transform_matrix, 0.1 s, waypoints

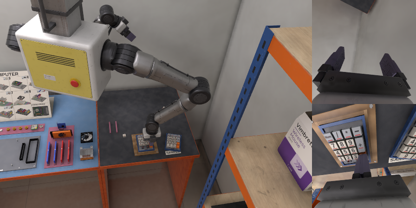R 110 -357 50, 0 0 -100, 40 -92 0, 0. L 456 -118 517, 42 -53 -74, 78 62 -1, 94. Base. Camera -838 -524 1298, 71 12 -70, 23 -97 7
right matrix: 0.916 0.401 0.001 0.110 0.401 -0.916 -0.003 -0.357 0.000 0.004 -1.000 0.050; gripper: 0.000
left matrix: -0.464 0.782 0.416 0.456 0.573 0.623 -0.532 -0.118 -0.676 -0.008 -0.737 0.517; gripper: 0.094
base: 0.000 0.000 0.000

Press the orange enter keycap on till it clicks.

right matrix: 0.916 0.401 0.001 0.110 0.401 -0.916 -0.003 -0.357 0.000 0.003 -1.000 0.042
left matrix: -0.474 0.774 0.419 0.456 0.569 0.633 -0.525 -0.118 -0.671 -0.010 -0.741 0.517
